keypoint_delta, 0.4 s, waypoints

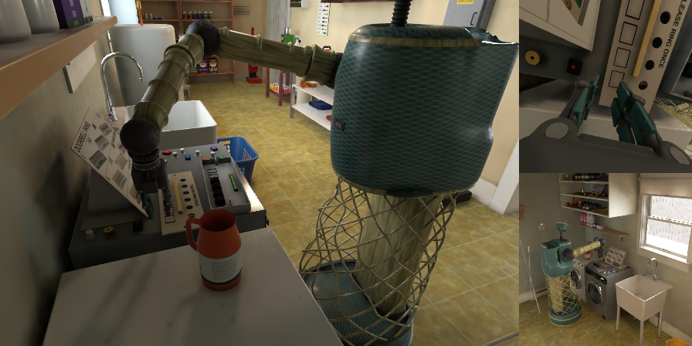R -280 493 709, -1 99 17, 97 -3 26, 33. Base. Camera 573, 0 47 88, 100 -1 0

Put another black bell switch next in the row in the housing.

R440519502498500498498501498 B500500500
